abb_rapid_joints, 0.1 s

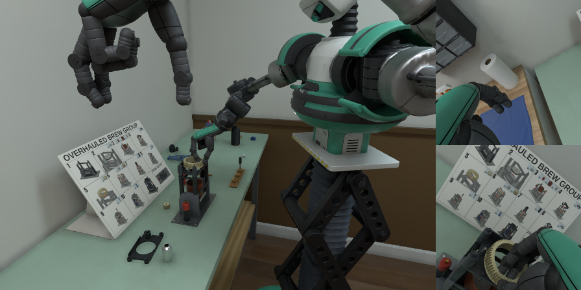R joints 56 44 -80 131 21 -101 101, 386 -101 194, 8 3 -100, 92 -38 7, 2, tips 14 38 124, 23 55 125, 6 56 125, -10 43 56, -22 42 51. L joints 82 78 -46 95 88 -89 6, 459 416 504, 0 0 -100, -98 18 0, 80, tips 15 1 124, 24 -94 126, 7 -95 126, -10 -40 66, -22 -39 59. Torso joints 412. Base. Camera 397 722 551, -8 -94 -35, -100 9 -2
T_ROB_R: MoveAbsJ [55.6,44.3,-80.4,130.8,20.6,-100.8,101.0], vmax, fine, tool0;
T_ROB_R: g_MoveTo 1.9;
T_ROB_R: Set_thumb [14.2,38.3,124.1];
T_ROB_R: Set_index [23.2,54.6,125.2];
T_ROB_R: Set_middle [6.2,55.9,124.8];
T_ROB_R: Set_ring [-10.1,43.3,55.6];
T_ROB_R: Set_little [-22.1,42.0,51.1];
T_ROB_L: MoveAbsJ [82.4,77.8,-46.4,95.5,87.7,-89.1,6.2], vmax, fine, tool0;
T_ROB_L: g_MoveTo 80.5;
T_ROB_L: Set_thumb [14.9,1.0,124.4];
T_ROB_L: Set_index [24.2,-94.5,125.6];
T_ROB_L: Set_middle [6.6,-94.6,125.8];
T_ROB_L: Set_ring [-9.8,-40.5,65.7];
T_ROB_L: Set_little [-21.6,-39.4,59.1];
Set_torso [412.5];
Set_base [0.0,0.0,0.0];

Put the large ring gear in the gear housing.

T_ROB_R: MoveAbsJ [54.7,44.3,-81.1,130.2,19.1,-99.8,101.5], vmax, fine, tool0;
T_ROB_R: g_MoveTo 0.0;
T_ROB_R: Set_thumb [15.8,53.6,118.9];
T_ROB_R: Set_index [21.5,46.1,121.7];
T_ROB_R: Set_middle [5.6,48.1,120.9];
T_ROB_R: Set_ring [-10.4,42.7,55.6];
T_ROB_R: Set_little [-21.4,41.2,50.7];
T_ROB_L: g_MoveTo 80.6;
T_ROB_L: Set_thumb [15.0,1.2,124.3];
T_ROB_L: Set_index [24.1,-94.6,125.6];
T_ROB_L: Set_middle [6.6,-94.8,125.8];
T_ROB_L: Set_ring [-9.9,-40.8,65.6];
T_ROB_L: Set_little [-21.5,-39.4,59.1];
Set_base [0.0,0.1,0.0];
